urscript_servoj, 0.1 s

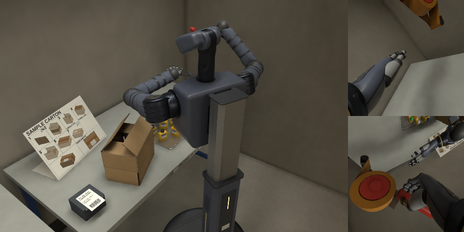R joints 71 53 -33 87 77 -75 -119, 684 -361 479, 96 -12 -26, -7 78 -62, 16, tips 15 30 124, 24 62 126, 4 60 125, -12 58 122, -27 57 109. L joints 72 3 -80 79 18 -55 62, 649 -166 261, 40 -21 -89, -80 41 -45, 29, tips 56 -104 74, 27 -144 97, 4 -153 102, -17 -145 98, -40 -122 86. Torso joints 726. Base. Camera -878 627 1088, 75 -38 -54, -46 -89 -2
servoj([1.2380, 0.9225, -0.5751, 1.5187, 1.3451, -1.3122, -2.0753]) # right
rq_move(213) # right
set_thumb([0.015, 0.030, 0.124]) # right
set_index([0.024, 0.062, 0.126]) # right
set_middle([0.004, 0.060, 0.125]) # right
set_ring([-0.012, 0.058, 0.122]) # right
set_little([-0.027, 0.057, 0.109]) # right
servoj([1.2636, 0.0545, -1.3979, 1.3838, 0.3175, -0.9550, 1.0877]) # left
rq_move(177) # left
set_thumb([0.056, -0.104, 0.074]) # left
set_index([0.027, -0.144, 0.097]) # left
set_middle([0.004, -0.153, 0.102]) # left
set_ring([-0.017, -0.145, 0.098]) # left
set_little([-0.040, -0.122, 0.086]) # left
set_torso([0.726])
set_base([0.000, 0.000, 0.0000])

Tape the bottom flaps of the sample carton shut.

servoj([1.2395, 0.9255, -0.5763, 1.5305, 1.3402, -1.3153, -2.0693]) # right
rq_move(253) # right
set_thumb([0.013, 0.066, 0.107]) # right
set_index([0.021, 0.041, 0.117]) # right
set_middle([0.004, 0.052, 0.122]) # right
set_ring([-0.012, 0.053, 0.120]) # right
servoj([1.2629, 0.0564, -1.3977, 1.3908, 0.3139, -0.9587, 1.0904]) # left
set_index([0.027, -0.143, 0.097]) # left
set_ring([-0.017, -0.144, 0.098]) # left
set_little([-0.040, -0.123, 0.085]) # left
set_base([-0.043, 0.000, 0.0011])
